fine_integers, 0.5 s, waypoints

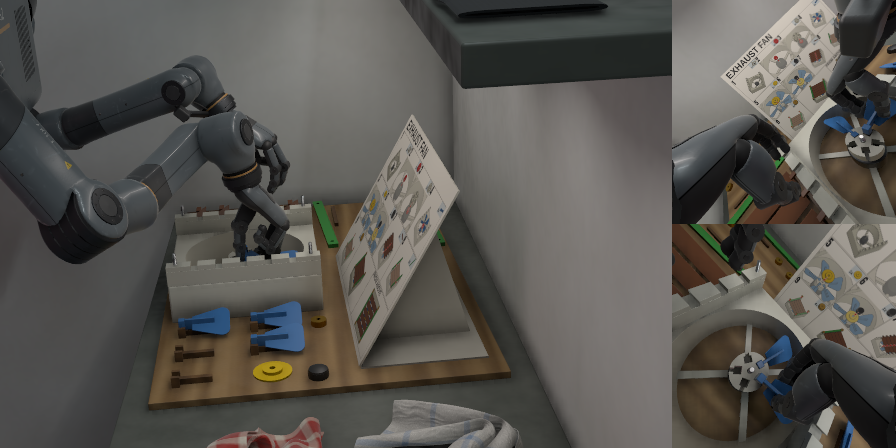R 438 78 90, -38 -7 -92, 91 16 -39, 3, tips 17 31 123, 24 52 124, 6 49 124, -14 43 57. L 454 250 161, 1 0 -100, -96 27 -1, 43, tips 17 -17 124, 26 -77 125, 6 -77 124, -13 -40 67. Base. Camera 496 -1497 741, 5 93 -36, 100 -8 -5
43795,7776,8950,-18348,-21882,4390,307,1710,3112,12335,2394,5191,12352,560,4947,12446,-1356,4286,5669,45377,24987,16094,-18938,24984,-22,4345,1676,-1675,12361,2626,-7674,12451,560,-7667,12442,-1308,-4016,6725,0,0,0

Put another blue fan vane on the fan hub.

43792,7694,7951,-18420,-21897,4540,0,1657,4009,12110,2397,4957,12259,560,4423,12173,-1347,4295,5671,45385,25012,16083,-18939,24986,-24,4363,1602,-1676,12341,2618,-7677,12421,560,-7675,12438,-1310,-4016,6736,5,0,2
